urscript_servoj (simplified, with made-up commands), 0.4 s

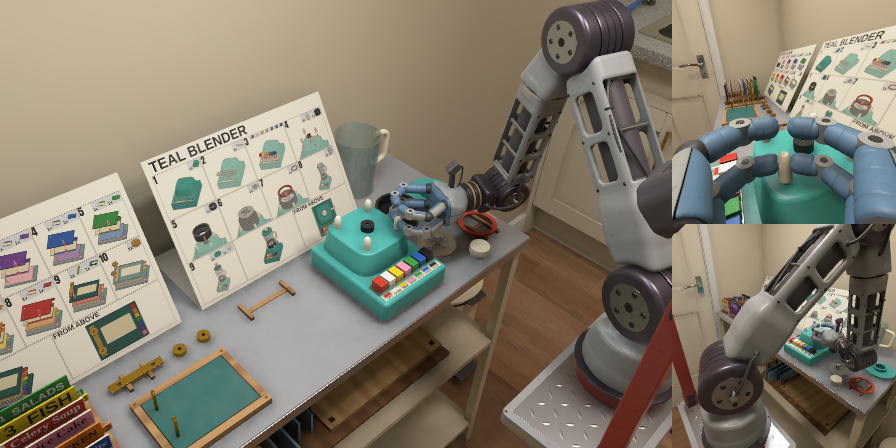R joints 18 37 133 93 89 -78, 772 112 142, 36 93 -1, 93 -36 -4, 6, tips 19 -11 131, 18 11 131, -18 12 131, -18 -12 131. Torso joints 314. Base. Camera 139 881 924, 56 -54 -63, -68 -73 2
servoj([0.3171, 0.6469, 2.3244, 1.6193, 1.5498, -1.3647])
rq_move(243)
set_thumb([0.019, -0.011, 0.131])
set_index([0.018, 0.011, 0.131])
set_middle([-0.018, 0.012, 0.131])
set_ring([-0.018, -0.012, 0.131])
set_torso([0.314])
set_base([0.000, 0.000, 0.0000])

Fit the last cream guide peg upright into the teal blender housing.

servoj([0.3171, 0.6578, 2.3225, 1.6193, 1.5498, -1.3726])
set_middle([-0.018, -0.002, 0.123])
set_ring([-0.018, 0.002, 0.123])
